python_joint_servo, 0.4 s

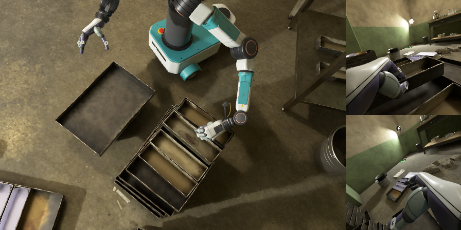R joints 37 18 -42 136 -3 -66 100, 546 64 590, 31 85 -43, 93 -36 -4, 93, tips 15 -10 122, 21 103 119, 4 105 123, -13 105 119, -28 101 98. L joints -24 38 46 72 -45 61 111, 292 592 381, 38 -45 -81, -93 -20 -32, 0, tips 17 -45 119, 21 -58 122, 6 -55 121, -13 -54 120, -28 -55 107. Torso joints 22. Camera 766 830 1773, -27 -25 -93, -83 55 10
right.servo_j([0.647, 0.317, -0.730, 2.377, -0.046, -1.158, 1.747])
right.gripper.move(0.093)
right.move_thumb(0.015, -0.010, 0.122)
right.move_index(0.021, 0.103, 0.119)
right.move_middle(0.004, 0.105, 0.123)
right.move_ring(-0.013, 0.105, 0.119)
right.move_little(-0.028, 0.101, 0.098)
left.servo_j([-0.420, 0.669, 0.804, 1.262, -0.778, 1.056, 1.934])
left.gripper.move(0.000)
left.move_thumb(0.017, -0.045, 0.119)
left.move_index(0.021, -0.058, 0.122)
left.move_middle(0.006, -0.055, 0.121)
left.move_ring(-0.013, -0.054, 0.120)
left.move_little(-0.028, -0.055, 0.107)
torso.move(0.022)

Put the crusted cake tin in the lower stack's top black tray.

left.servo_j([-0.353, 0.664, 0.751, 1.178, -0.781, 1.064, 1.879])
left.move_thumb(0.017, -0.070, 0.104)
left.move_index(0.019, -0.033, 0.111)
left.move_middle(0.005, -0.045, 0.116)
